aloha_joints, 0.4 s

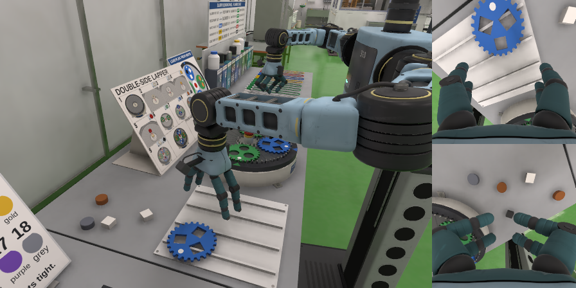R joints 73 88 -70 134 -89 92 2, 342 -309 153, 0 0 -100, -72 -69 0, 26, tips 19 -21 109, 19 21 109, -19 21 109, -19 -21 109. L joints 92 67 -101 102 -90 81 -1, 466 327 94, 0 -1 -100, 81 -58 0, 112, tips 19 66 131, 19 -66 131, -19 -66 131, -19 66 131. Torso joints 681. Base. Camera 376 834 503, 14 -87 -47, -98 -17 3
[1.610, 1.170, -1.767, 1.777, -1.579, 1.407, -0.017, 1.00, 0.019, 0.066, 0.131, 0.019, -0.066, 0.131, -0.019, -0.066, 0.131, -0.019, 0.066, 0.131, 1.268, 1.537, -1.228, 2.340, -1.549, 1.601, 0.041, 0.23, 0.019, -0.021, 0.109, 0.019, 0.021, 0.109, -0.019, 0.021, 0.109, -0.019, -0.021, 0.109, 0.681, 0.000, 0.000, 0.000]

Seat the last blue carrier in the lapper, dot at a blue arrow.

[1.536, 1.136, -1.796, 1.498, -1.563, 1.308, -0.043, 1.00, 0.019, 0.066, 0.131, 0.019, -0.066, 0.132, -0.019, -0.065, 0.131, -0.019, 0.066, 0.131, 1.268, 1.537, -1.228, 2.340, -1.549, 1.602, 0.041, 0.23, 0.019, -0.021, 0.109, 0.019, 0.021, 0.109, -0.019, 0.020, 0.109, -0.019, -0.021, 0.109, 0.681, 0.000, 0.000, 0.000]
